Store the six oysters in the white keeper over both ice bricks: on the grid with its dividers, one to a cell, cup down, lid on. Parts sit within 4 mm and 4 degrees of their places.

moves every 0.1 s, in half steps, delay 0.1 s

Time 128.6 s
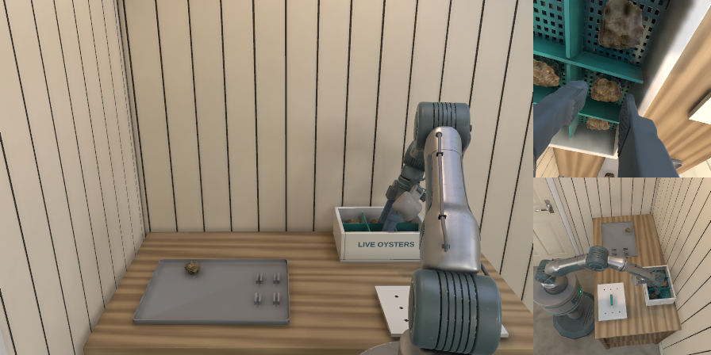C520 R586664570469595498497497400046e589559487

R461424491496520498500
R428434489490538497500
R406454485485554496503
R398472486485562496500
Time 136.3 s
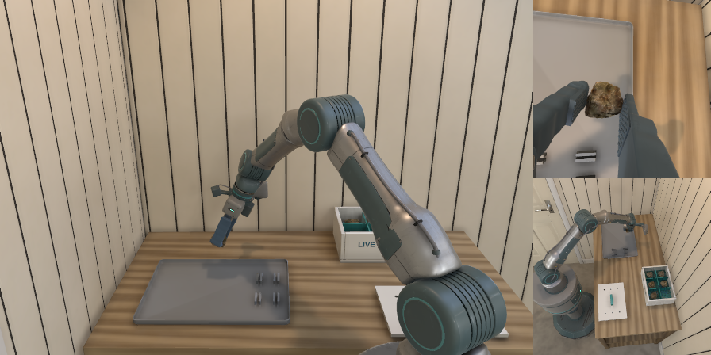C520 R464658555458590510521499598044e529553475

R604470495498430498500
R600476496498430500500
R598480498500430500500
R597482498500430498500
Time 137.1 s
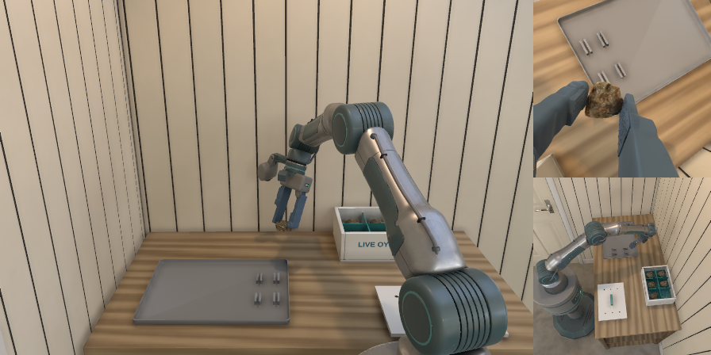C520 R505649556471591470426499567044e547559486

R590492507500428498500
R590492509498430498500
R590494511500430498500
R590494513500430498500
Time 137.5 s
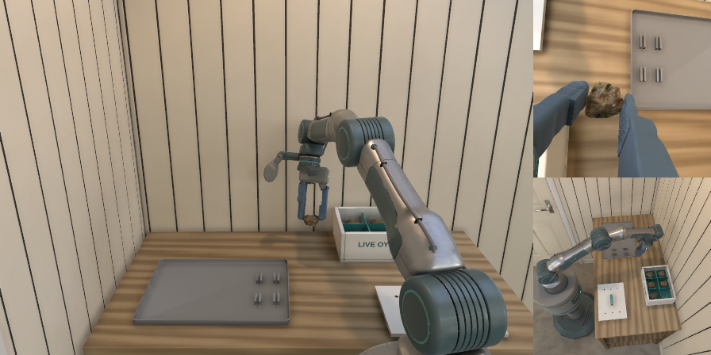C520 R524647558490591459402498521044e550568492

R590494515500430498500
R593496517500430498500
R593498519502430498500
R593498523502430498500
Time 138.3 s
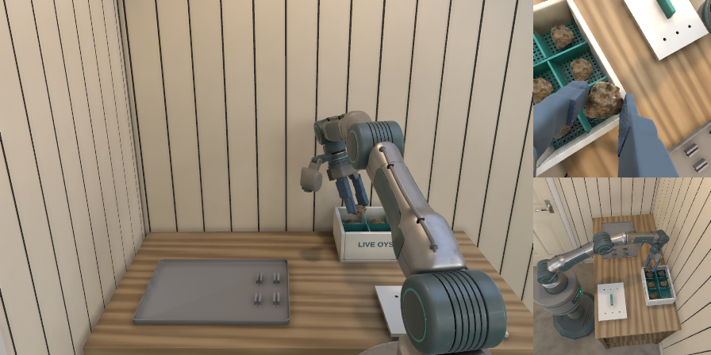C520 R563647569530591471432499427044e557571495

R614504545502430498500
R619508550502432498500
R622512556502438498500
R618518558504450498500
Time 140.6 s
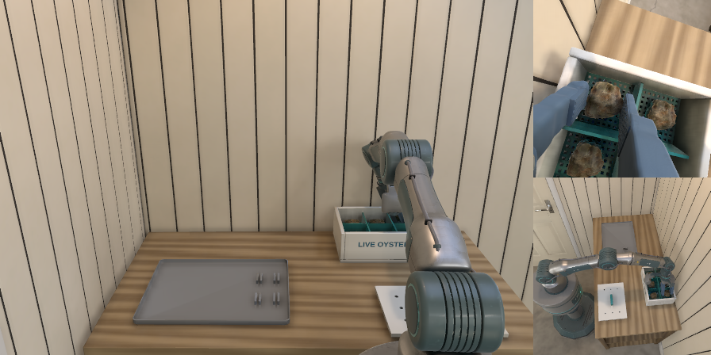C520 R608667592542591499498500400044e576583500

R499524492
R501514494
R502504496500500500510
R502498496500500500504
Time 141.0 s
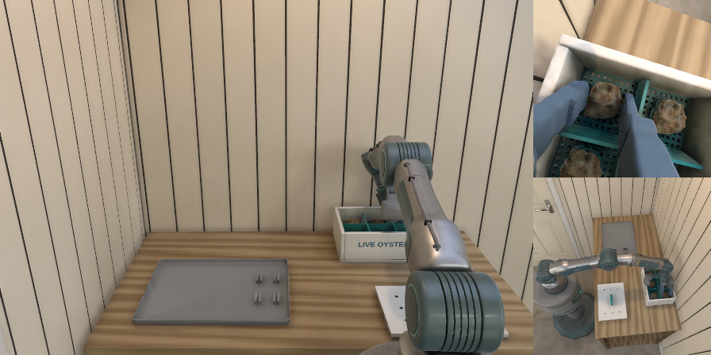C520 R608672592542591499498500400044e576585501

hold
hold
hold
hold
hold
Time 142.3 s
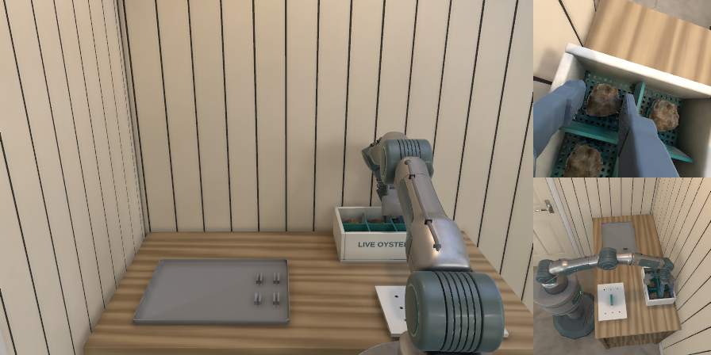C520 R608667591542591499498500400048e576583500

R500428482
R500428464500500500496
R496440436
R493458408500500502493
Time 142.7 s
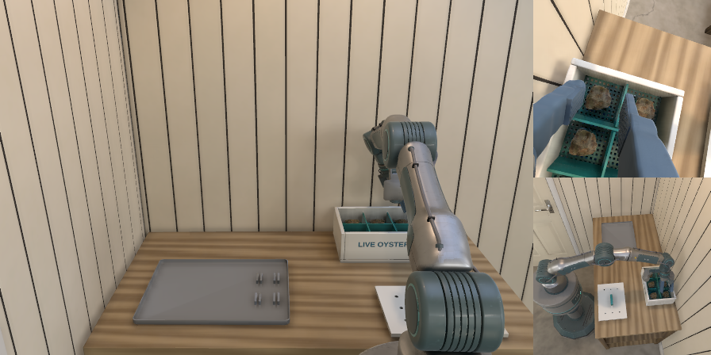C520 R608653587542591499498500400048e575572496

R489474395
R491484390498500504496
R491494392
R491498392498502504496
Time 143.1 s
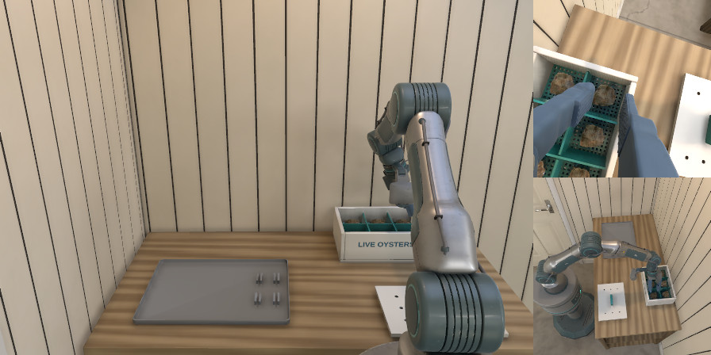C520 R606648565540591500499501400037e575548481

R489502393
R491504390498500504497
R491508390
R491512392498500504500
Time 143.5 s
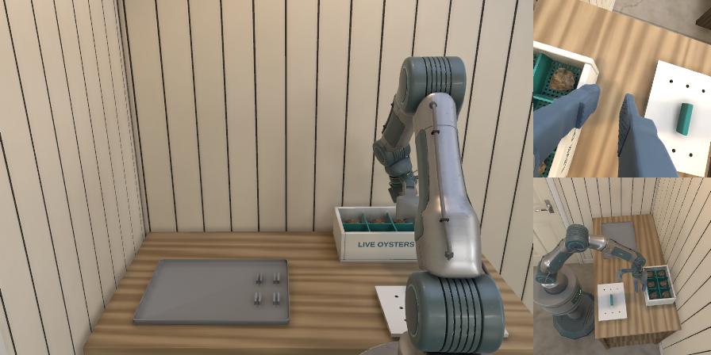C520 R604649542539592500499501400030e574534467

R489516395
R491516394
R491518394498502502500
R491522394498500504497
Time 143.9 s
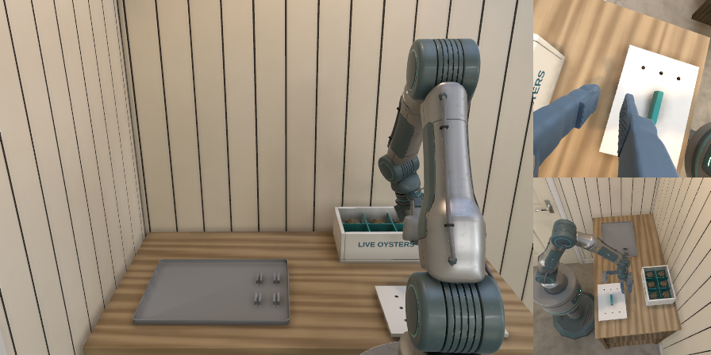C520 R602653519537593500499501400030e573525454

R491528396
R490532404
R494532430
R495528458
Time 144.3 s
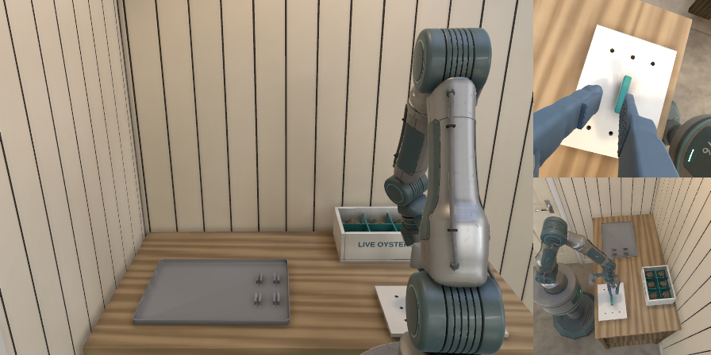C520 R600659499536593500499501400027e573521445

R498516480
hold
hold
hold
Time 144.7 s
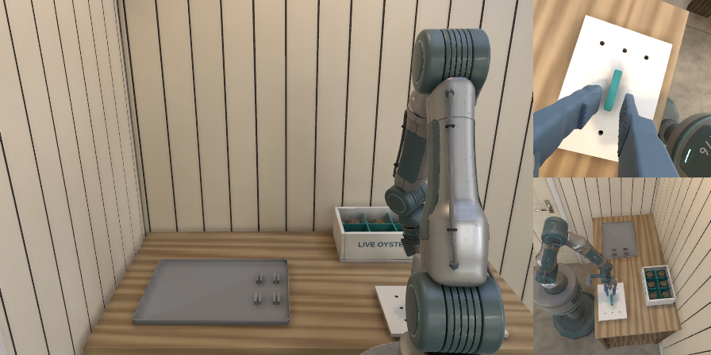C520 R600663495536593500499500400027e573521445

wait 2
R500500500
hold
R500500500
hold
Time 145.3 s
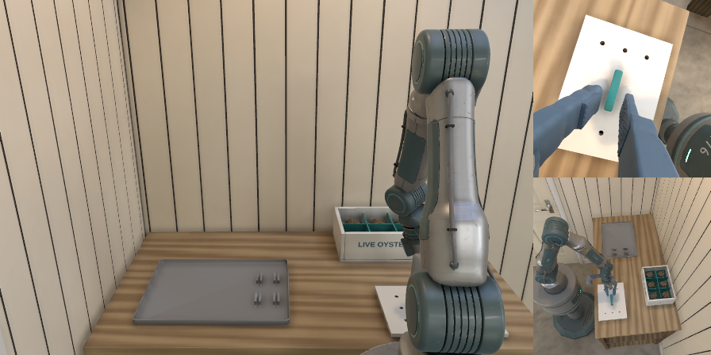C520 R600663496536593500499500400027e573521446

hold
hold
R508514497
R514530498500502500500
R520544500
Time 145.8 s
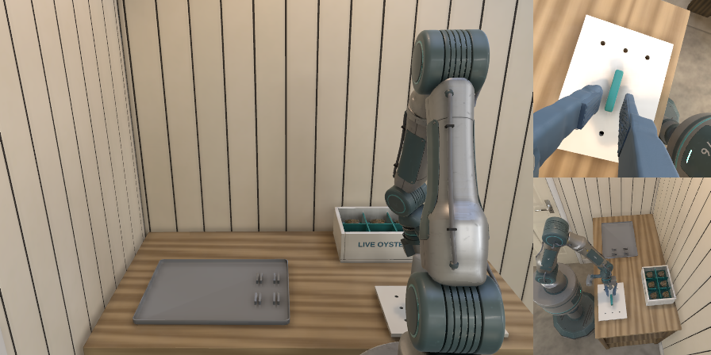C520 R600664496536593500499500400027e573522447

R522550501
R520546500
R514536500
R510528501
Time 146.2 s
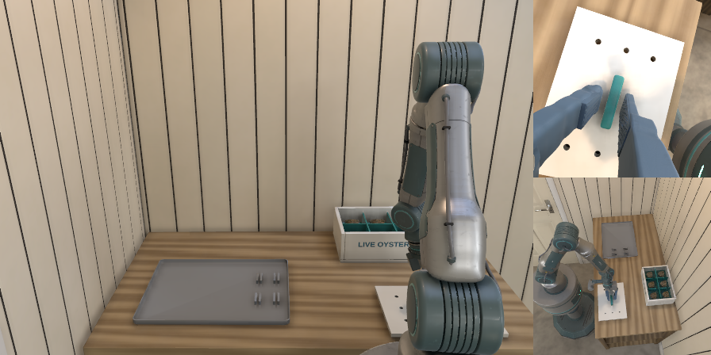C520 R604675496536593499498500400027e577527457

R508522501
R508514499
hold
hold
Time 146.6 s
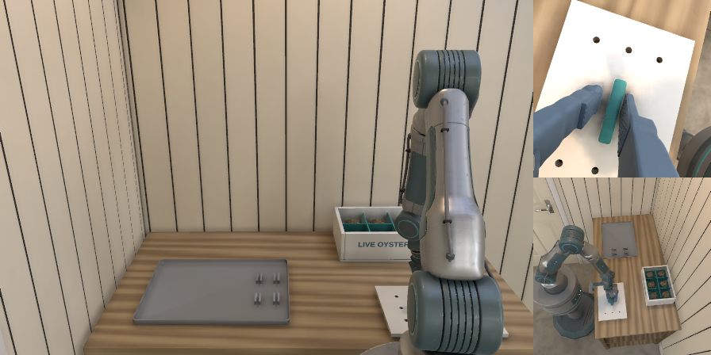C520 R606680497536593499498500400027e578531462

R500498498
R500498500500500500481
hold
R500498498
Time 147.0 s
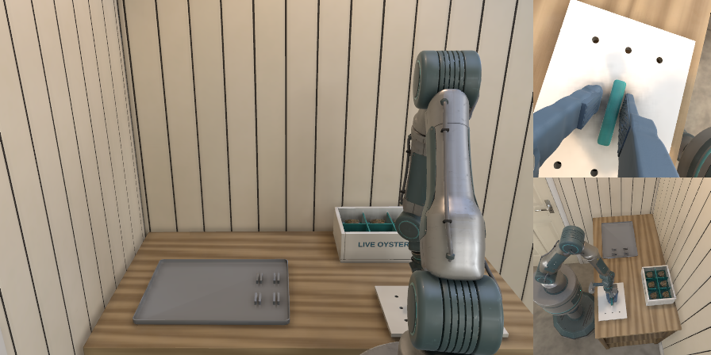C520 R607680497536593499498500400027e578531462

hold
hold
hold
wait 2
R500480500
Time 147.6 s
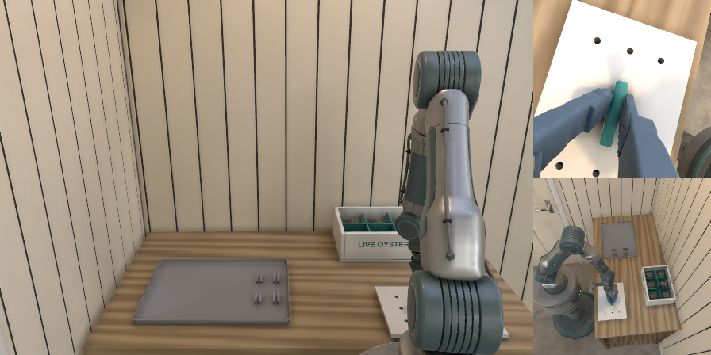C520 R607680497536593499498500400015e578531462

R499460506
R499438524
R498424547
R496420565
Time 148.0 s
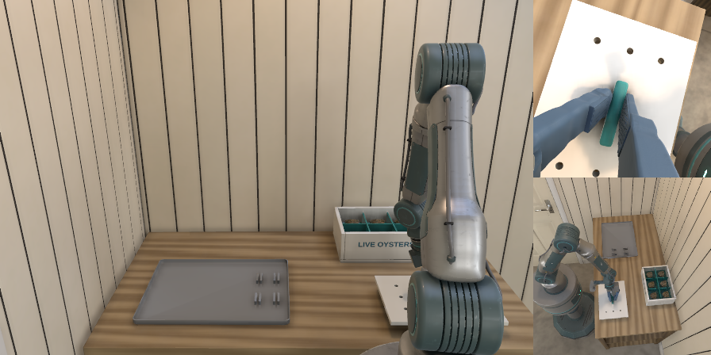C520 R606671500536593499498500400015e577527457

R493426577
R494434583502500500500
R494440585
R494444587
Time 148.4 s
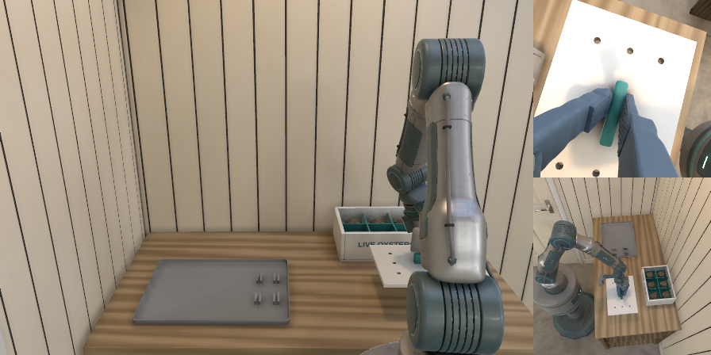C520 R605656518535594498497499400015e575525453

R495446591
R493450593
R493454595
R494460597
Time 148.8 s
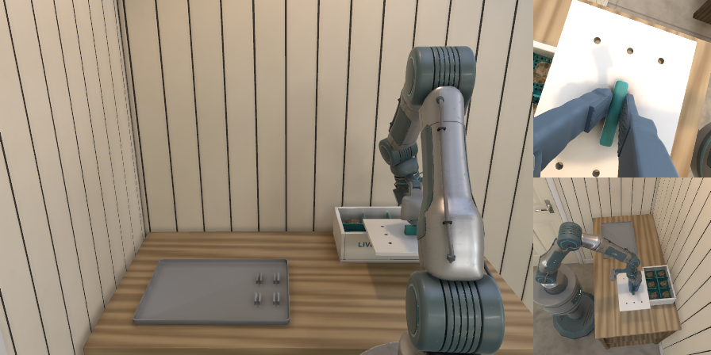C520 R603646538535594498497499400015e574529460

R496468597
R496478599
R494490599
R495516589
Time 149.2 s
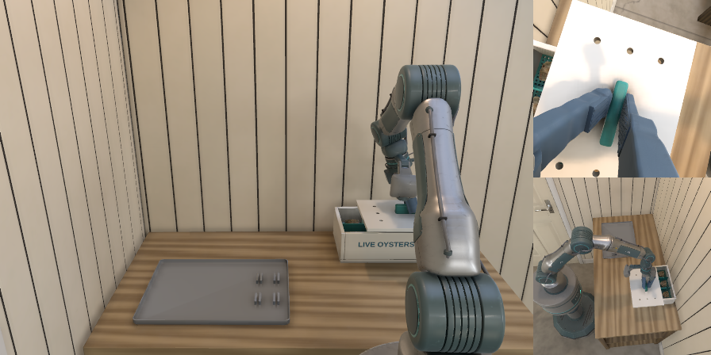C520 R602641559535594498497499400015e574538472

R495538573
R497546545
R500538518
R502520502
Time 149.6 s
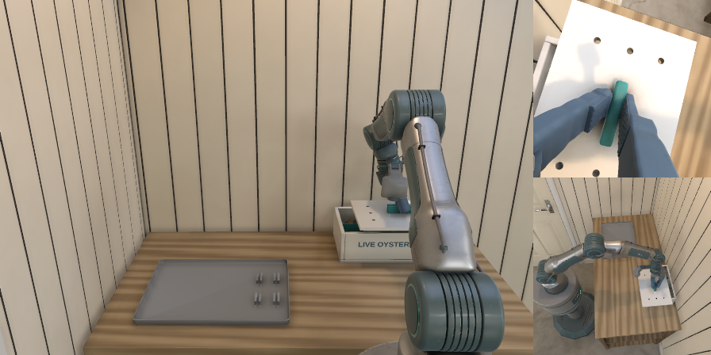C520 R600649573536593498497499400015e574552484

R502504496
hold
hold
hold
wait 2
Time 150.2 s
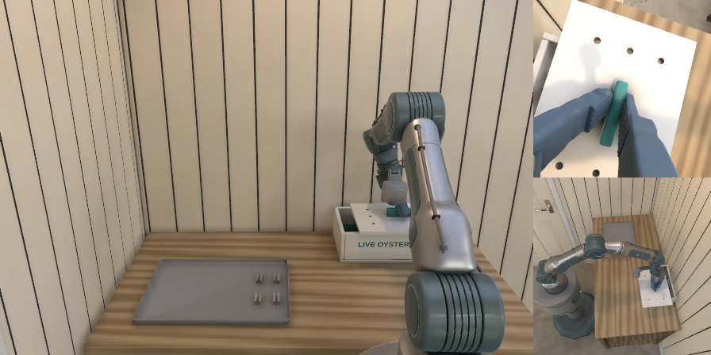C520 R601651573536593499498500400015e574553485

R502494496
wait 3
R487494510500500498500
R473492523498500496500
R458494539496500497500
R455496546494500497500
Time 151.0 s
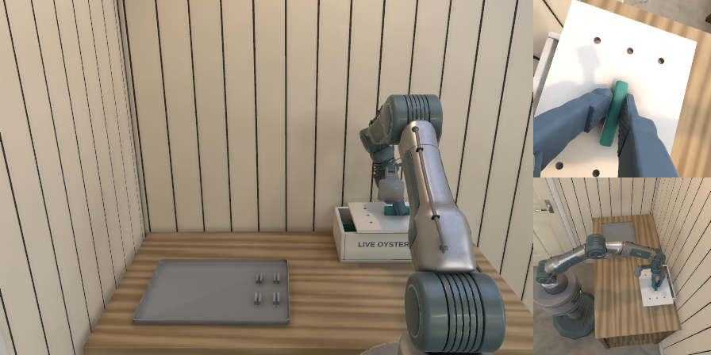C520 R598650576537593498498499400015e572556487

R462498537
R475502523500500498500
R489504509
R498508500
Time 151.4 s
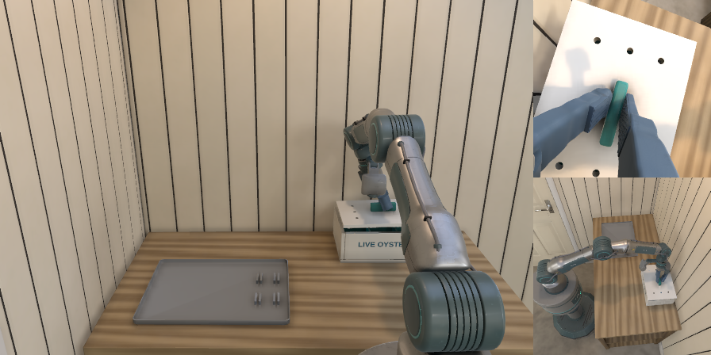C520 R590651584539592495497495400015e568568494

R498506500
R494502503
R494500503
R500500498502500502500
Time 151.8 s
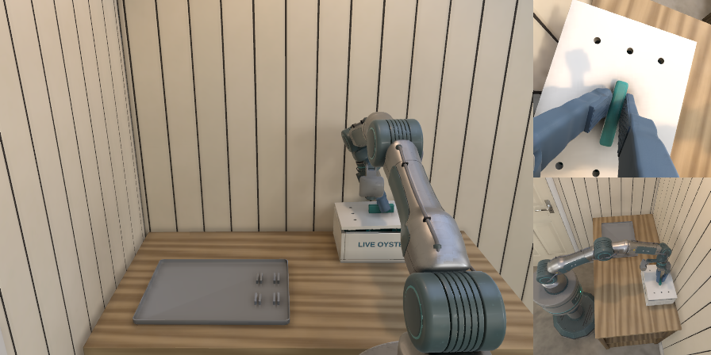C520 R589653585539592495497496400015e567570495

R502502496504500503500
R501504494506500503500
R501506494506500503500
R501506494504500503500
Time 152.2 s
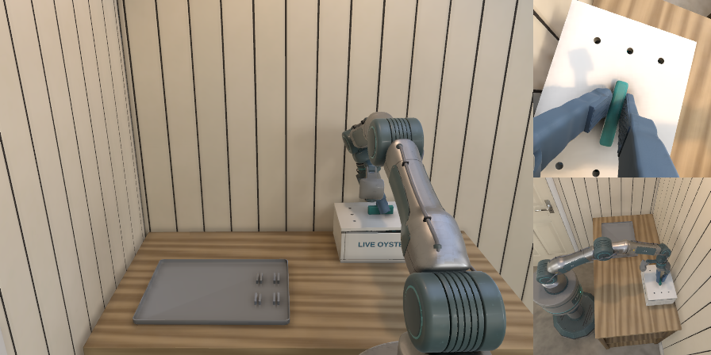C520 R589655585537593497497498400015e567568494

R502504496502500504500
R502502496502500502500
hold
hold
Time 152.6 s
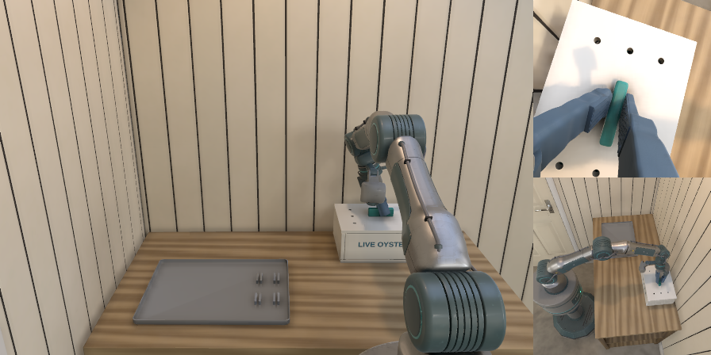C520 R589657585536593499498500400015e568567494

R502496496500500500500
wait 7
R502496496500500500513
hold
hold
hold
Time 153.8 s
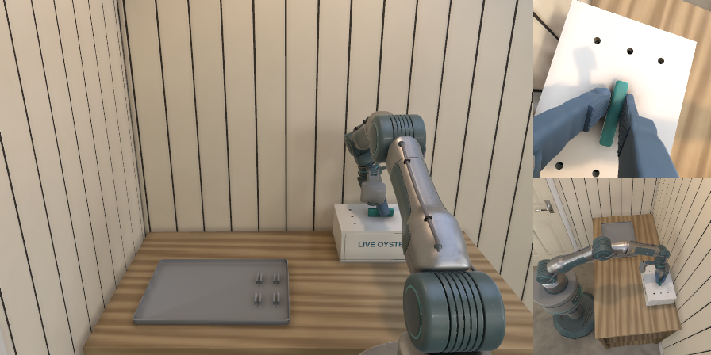C520 R589656585536593499498500400025e568567494

hold
R502488498502500500500
R502474496
R501450490
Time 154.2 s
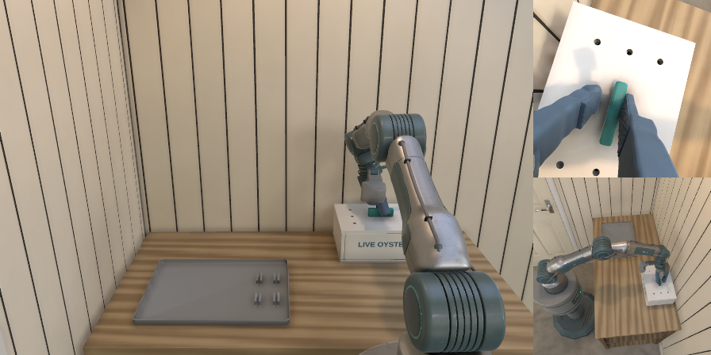C520 R589655585536593499498500400029e568567494

R500428484500500500513
R498416470
R496420452500500500526
R495428438
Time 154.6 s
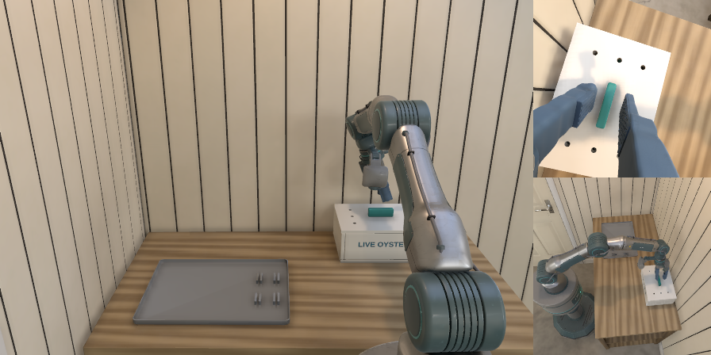C520 R589641581536593500498501400045e568558489

R494436432500500500506
R495448442
R497464458
R499480476
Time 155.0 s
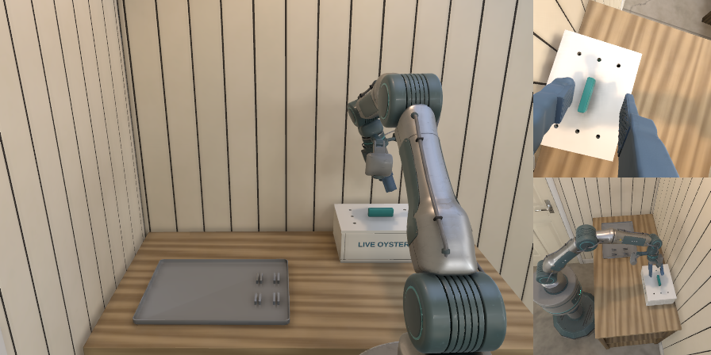C520 R587628568536593501498501400061e567543477

hold
hold
R502498496
hold
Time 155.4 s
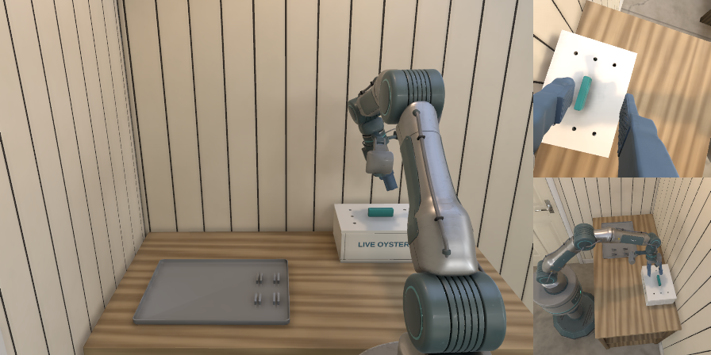C520 R587627567536593500498501400061e567540474

hold
hold
hold
hold
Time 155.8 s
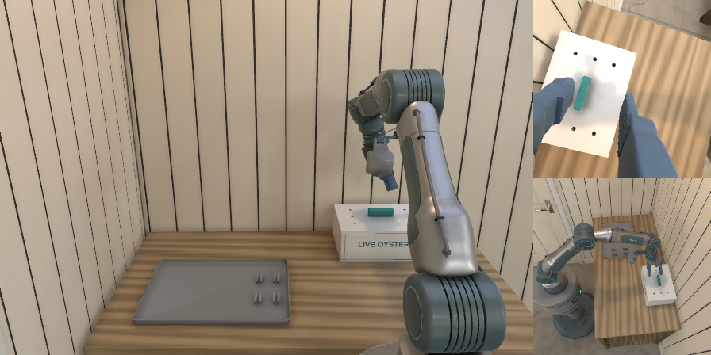C520 R587627566536593500498501400061e567540474

hold
hold
hold
hold
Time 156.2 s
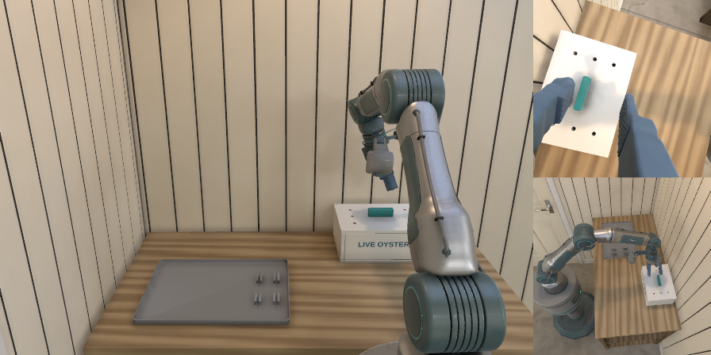C520 R587627566536593500498501400061e567540474

done
